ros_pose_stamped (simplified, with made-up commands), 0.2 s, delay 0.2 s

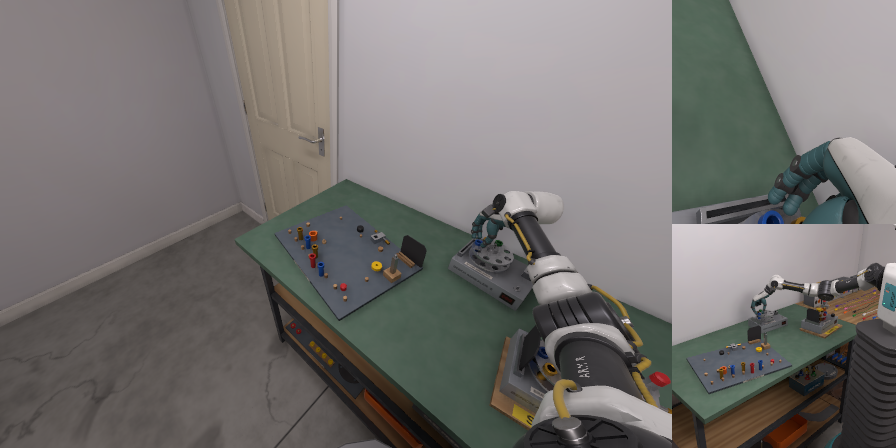R 471 -688 977, 3 3 -100, 93 -36 1, 26, tips 15 24 125, 24 66 126, 6 65 125, -10 43 57, -22 41 51. Base. Head -22 38. Camera 75 -40 1524, 72 -29 -62, -38 -93 0
pose: {position: {x: 0.4711, y: -0.6882, z: 0.9773}, orientation: {x: -0.824, y: -0.567, z: -0.021, w: 0.007}}
gripper: {position: 0.0261}
thumb: {thumb_x: 0.0148, thumb_y: 0.0244, thumb_z: 0.1245}
index: {index_x: 0.0243, index_y: 0.0658, index_z: 0.1260}
middle: {middle_x: 0.0062, middle_y: 0.0651, middle_z: 0.1252}
ring: {ring_x: -0.0102, ring_y: 0.0427, ring_z: 0.0567}
little: {little_x: -0.0220, little_y: 0.0412, little_z: 0.0511}
base: {forward: 0.0000, left: 0.0000, turn_left: 0.000}
head: {pan: -0.386, tilt: 0.663}

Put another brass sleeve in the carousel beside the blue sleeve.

pose: {position: {x: 0.4951, y: -0.6352, z: 1.0005}, orientation: {x: -0.810, y: -0.586, z: -0.017, w: 0.005}}
gripper: {position: 0.0294}
thumb: {thumb_x: 0.0148, thumb_y: 0.0250, thumb_z: 0.1245}
index: {index_x: 0.0233, index_y: 0.0692, index_z: 0.1255}
middle: {middle_x: 0.0061, middle_y: 0.0686, middle_z: 0.1252}
ring: {ring_x: -0.0101, ring_y: 0.0391, ring_z: 0.0636}
little: {little_x: -0.0208, little_y: 0.0394, little_z: 0.0586}
